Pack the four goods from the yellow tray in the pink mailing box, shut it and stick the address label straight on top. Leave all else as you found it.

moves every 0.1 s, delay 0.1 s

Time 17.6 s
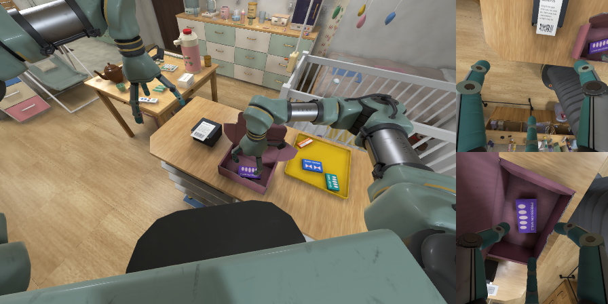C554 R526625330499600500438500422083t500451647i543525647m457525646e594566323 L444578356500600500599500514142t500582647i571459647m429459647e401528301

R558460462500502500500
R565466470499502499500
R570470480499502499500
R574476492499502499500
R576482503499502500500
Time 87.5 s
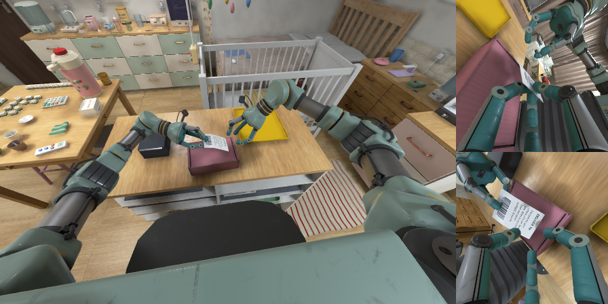C554 R510620359437576488575564514044t500470646i526515646m474515646e598581317 L479622354595524480526403505001t500510645i507496644m494496644e410598296

hold
hold
hold
R494502497 L496506498499500501500
R488506496 L493513497498500504500m504502498
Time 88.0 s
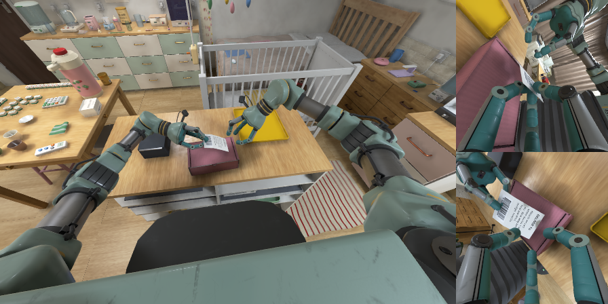C554 R510620359437576488575564514044t500470646i526515646m474515646e598581317 L479622354595524480526403505001t500510645i507496644m494496644e410599296

R482509495 L491517496497500508500
R481509495 L491515496497500512500i497502499
R481509495 L492512497497500516500m503502498
R481510494 L494510497496500519500
R481510494 L496507497496500521500
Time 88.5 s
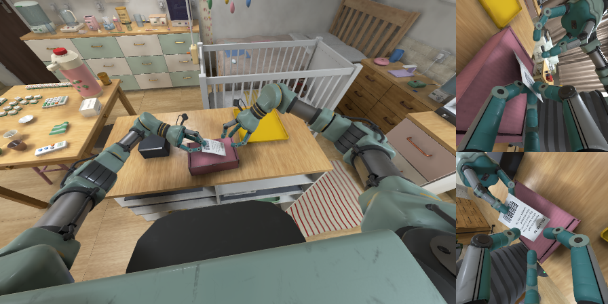C554 R504623358437576488575564514044t500470646i526515646m474515646e594584318 L476629353592534479537407509001t500510645i507497644m494496644e409597296

R481510494 L498506498496500521500
R482510495 L500505498496500522500
R483511495 L501505499496500521500
R486511496 L502505499496500520500
R490510497 L503503499497500517500
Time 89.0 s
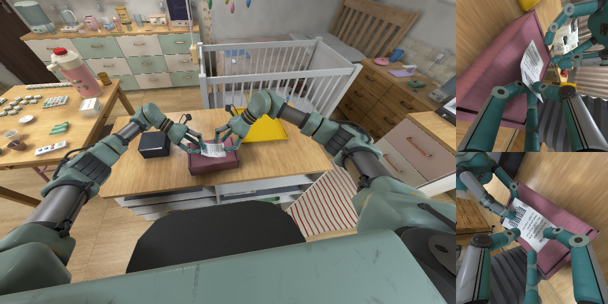C554 R496628356437577488575564514044t500470646i526515646m474515646e589587319 L475633353577559476563424514001t500510645i507497644m494496644e407591299

R494510497 L502502499498500511500
R496511497
R497512498 L500499498
R497511498
R497507499
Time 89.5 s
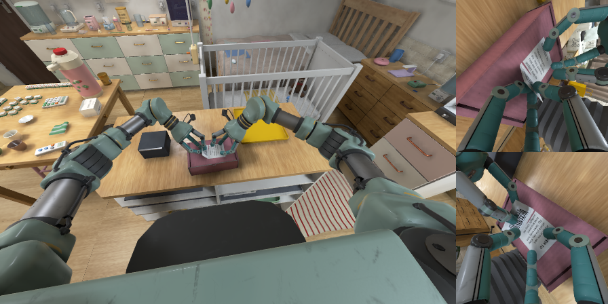C554 R493633355437576488575564514044t500470646i526515646m474515646e586590319 L475635353567570475574435516001t500510645i507497644m493496644e409587302

hold
hold
Ri502503501m499501501
Ri502504502m499502501
Lt500498499i498501499m502501499
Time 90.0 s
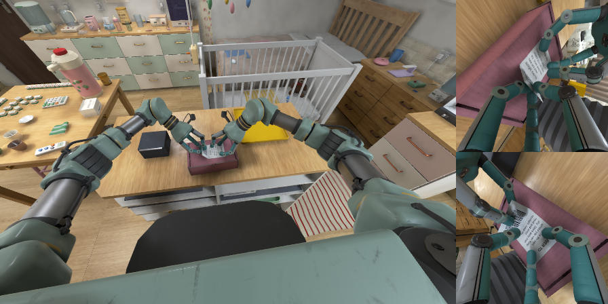C554 R492635356437576489575564514042t500470646i525513645m474514646e585591319 L475634353567570475574435516001t500510645i507497644m494496644e409587302

Ri503505502 L501498499t500499500i499500500m501500500
Rm499503501 L501497499t500501500i501500500m499500500
Ri504505502 L500495498t500502500i502499500m498499500
Ri504506502 L498494498t500500499i501500500m500500499
Rm499503501 L495493498t500501500i501499500m499499500
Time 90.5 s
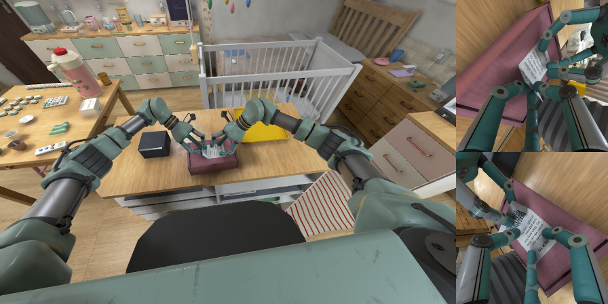C554 R492635356437576489575564514043t500470646i525513646m474514646e585591319 L475634353567570474574435516004t500512645i508496645m492495645e409587302

Ri505507502 L492491498t500504500i503499499m497498500
L488489497t500507501i507496500m491495501
Rm499504501 L484487496t500505501m491496501
Ri504508502 L480485495t500506501i507495500m487495502
R502501498i503509502 L476483494t500505501i505496499m491497501
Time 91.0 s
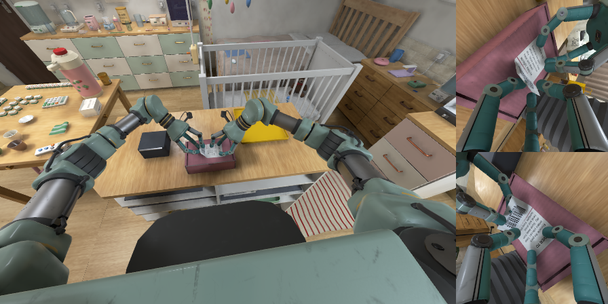C554 R492635356436576489575565514044t500470646i527513646m474514647e585591319 L471631352567570474574435516022t500517646i519490647m485491645e406585301

R502496498m498504501 L471480493t500505501i502498498m496498501e483490494
R501491498i503510502 L467477491t500506500i501499497m497498500e480489492
R497488498m499501500 L464476489t500506500i502497498m497498500e478487491
R492487497i501505500m500498499 L462474487t500505500i504497499m497498500e476486489
R483490496i499498499 L460472484t500510500i510494499m491495500
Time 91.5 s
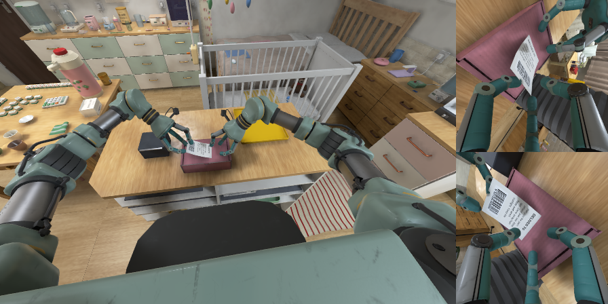C554 R492633355437577488575564514050t500470646i529522648m473518647e586590319 L458623349567570475574435516038t500526646i525485645m477487646e397582297

R476494494500499500500i497494498 L459471482t500506500i506496500m495497500
R476500494i498494499m501499500 L460471481t500512500i513493500m489494500
R482505496 L463473482t500511500i513493500m490494500
R491509498i499498500 L469476484i512493500m492495500
R497510498 L477481487i508496500
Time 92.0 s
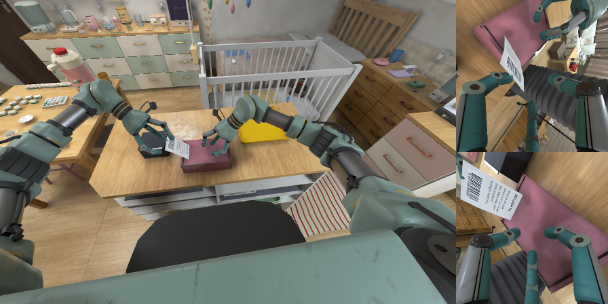C554 R484632354437577488575564514045t500470646i527516647m474515647e580590321 L442612343567570475574434516068t500540647i540477645m466480646e385575289

R501507498 L487488491
Li500500501
R502495499 Li498501501
R500489499 Li496502501
R497485499 Li495503501
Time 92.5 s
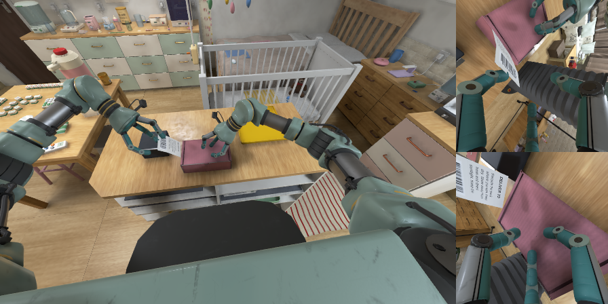C554 R483634354437577488575564514044t500470646i527515647m474515647e579591321 L437608340567570475574434516075t500543647i544475646m463479646e381571286

R492486497 Li495503501
R484492495 Li496503501
R477497494 Li496502500
R477502494 Li497502500
R482506495
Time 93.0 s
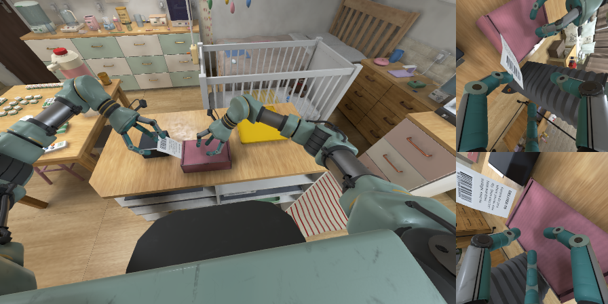C554 R477631353437577488575564514044t500470646i526515647m474515647e576590323 L437608340567570475574435516070t500543647i538478647m463479646e381571286

R491510497
R497511498
R501508499
hold
hold
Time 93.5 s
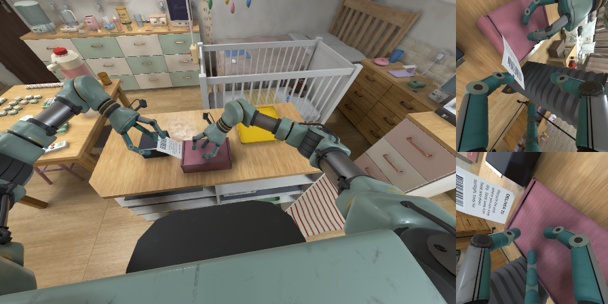C554 R474635352437577488575564514044t500470646i526515646m474515647e572592322 L437608340567570475574435516069t500543647i536479647m463479646e381571286

hold
R501490499 Li501500500
R503481499 L502498499i499501500
R512476501500501500500e508492502 L508496500t500496500i494503499m505503500
R524480504500502500500 L514493502t500495499i493504498m506504499
R538487507500503500500 L520492503t500494499i493504498m507504499
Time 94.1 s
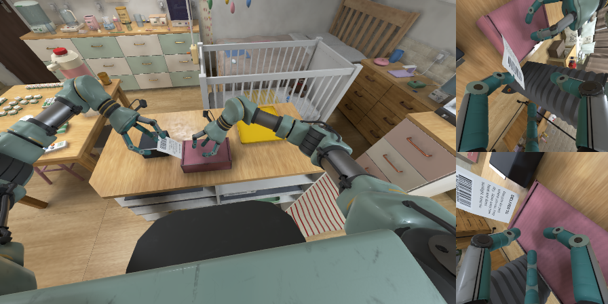C554 R476630352437577488575564514044t500470646i526515647m474515647e575590323 L438608340567570475574435516065t500542647i534481646m465480646e382571287

R548493508500504500500 L522493505500501499500t500495499i495503499m506503499
R553496509500504500500 L524497506499501498500t500496500i496502500m505503500
R552498509500504500500 L525501508498501496500t500496500i497502500
R545498508500503500500 L526505509497500495500t500496500i496502500m503502500
R536498506500503500500 L525508509497500493500t500496500i496502500m503502500
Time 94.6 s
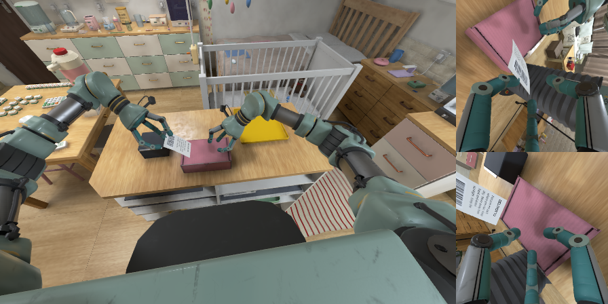C554 R493627356436577491576564510044t500470646i526515647m474515647e587588319 L446606343568568473573433516049t500535646i527484645m472484646e385572291

R523499503 L525509510497500493500t500496499i496502499m504502499
R511499501 L525510510498501492500t500497500i497502500
L525510511498501492500t500497499i497502499m503502499
L525510510497501492500t500498500i498501500m502501500
L525510510497501493500t500497500i497502500m503501500
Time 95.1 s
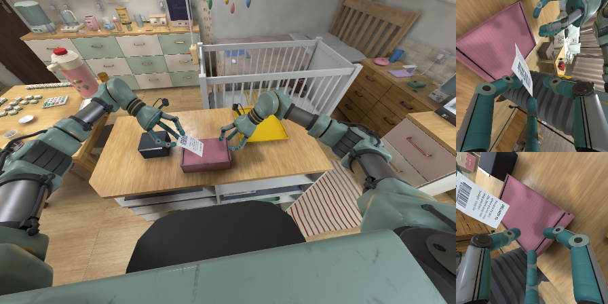C554 R503627358436577493576564508044t500470646i526515647m474515647e594587317 L457611348575558469565426518038t500529645i522487645m477487645e396578298

L526510510497501493500t500497500i497502500m503502500
L526509509498501493500t500497500i497502500
L524508507498500493500t500497499i497502499m503502499
L516505503t500502502i505497502m496498502
L508502500499500498500i507496503
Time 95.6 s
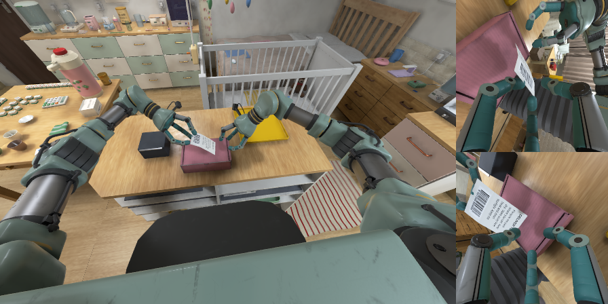C554 R502627358436577493576564508044t500470646i526515647m474515647e594587316 L467614352580550466558421521030t500526645i519489645m480489645e405581302

L502499499i508495503
Li506496502
hold
Li502499500
hold
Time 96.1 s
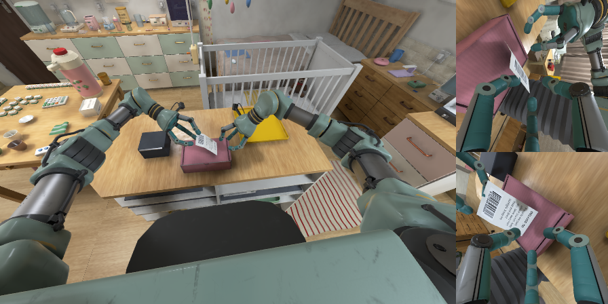C554 R502627358436577493576564508044t500470646i526515647m474515647e594587316 L469615353581548466556420521042t500528647i527484648m476486647e407581303

Li499501499
hold
Li498501499
hold
Li498501500
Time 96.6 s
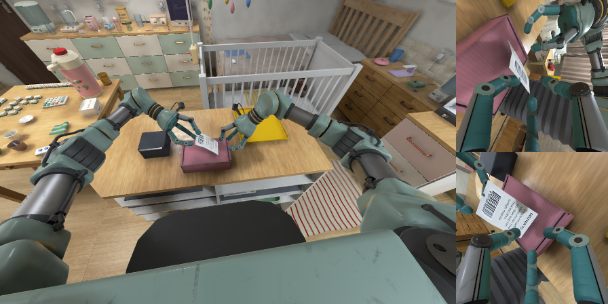C554 R502627358436577493576564508044t500470646i526515647m474515647e594587316 L469615353581548466556420521042t500528647i527485647m476486647e407581303

Li498501500
Li498501500
hold
hold
hold
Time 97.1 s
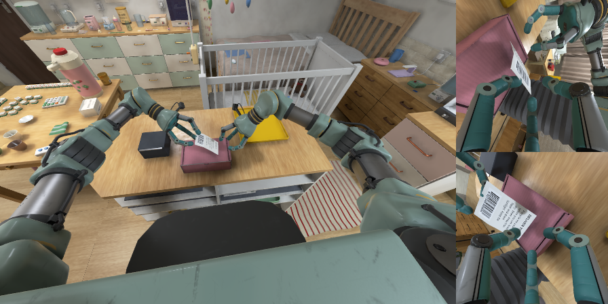C554 R502627358436577493576564508044t500470646i526515647m474515647e594587316 L469615353581548466556420521040t500528647i524486647m476486647e407581303

L501501496502498500500
L501504494503497501500
L500507493504496502500
L498508494503497502500
L496509496502498502500
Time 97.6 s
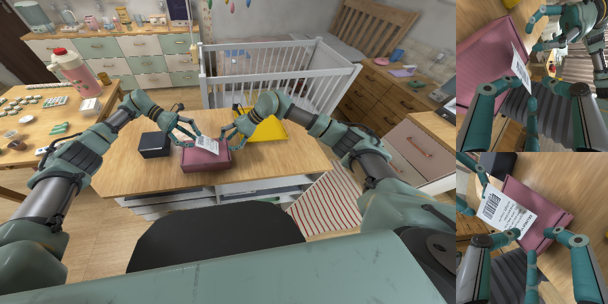C554 R502627358436577493576564508044t500470646i526515647m474515647e594587316 L469617352581550470557420521040t500528647i524486647m476486647e403584300

R499499499 L495510497500499503500
R494500498 L495511498500499505500
R488502497 L495512497499500507500
R483503496 L496512497499500510500
R480503496 L497511498499500511500
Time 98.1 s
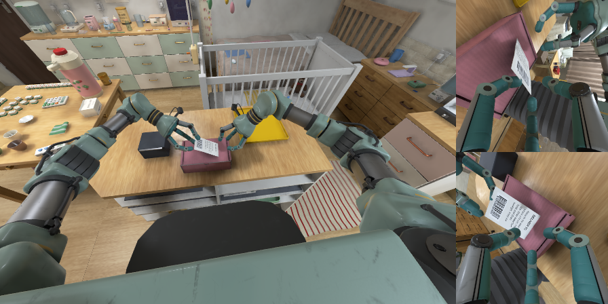C554 R501628358436577493576564508044t500470646i526515647m474515647e593587317 L467622351579554471561423521040t500528647i524486647m476486647e403585299

R480503496 L499510498499500512500
R480503496 L501509499499500513500
R481503497 L503508499499500513500
R481503497 L504506499499500512500
R481503496 L503503499
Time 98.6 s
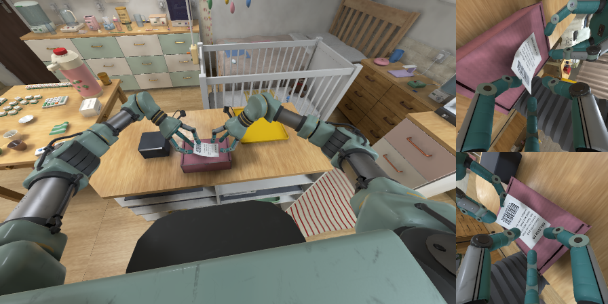C554 R493630357436577493576564508044t500470646i526515647m474515647e587589319 L467627351568567470573435522040t500528647i524486647m476486647e404582301

R482503496 L502500499500500504500
R487502497
L500499498
hold
hold
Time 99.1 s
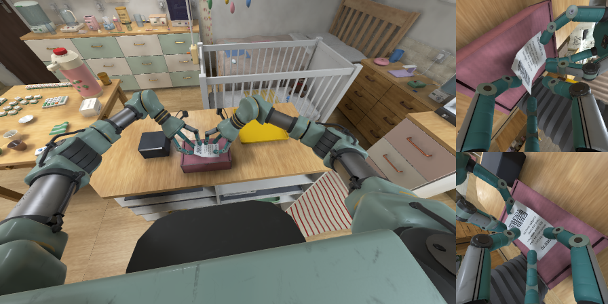C554 R486631356436577493576564508044t500470646i526515647m474515647e582590320 L467628351563571470577441523040t500528647i524486647m476486647e405581302

hold
Li501500500
hold
R500501498
R500505496
